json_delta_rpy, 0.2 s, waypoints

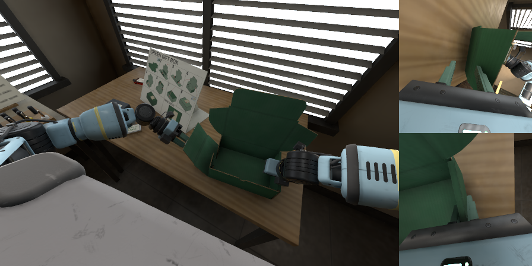R 518 -140 23, 41 1 -91, 1 -100 0, 9. L 488 200 65, 6 -82 -57, -7 -58 81, 45. Base. Head 22 48. Camera 175 29 536, 62 25 -74, 37 -93 0

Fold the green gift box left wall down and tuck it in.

{"right": {"position": {"x": 0.6, "y": 1.5, "z": 0.6}, "rotation": {"roll": 0.2, "pitch": -0.2, "yaw": 0.1}, "grip": 0.00}, "left": {"position": {"x": 6.8, "y": -55.1, "z": 18.4}, "rotation": {"roll": -0.1, "pitch": 1.6, "yaw": 0.0}}, "base": {"forward": 0.2, "left": -0.1, "turn_left": 0.0}, "head": {"pan": -0.6, "tilt": -0.1}}
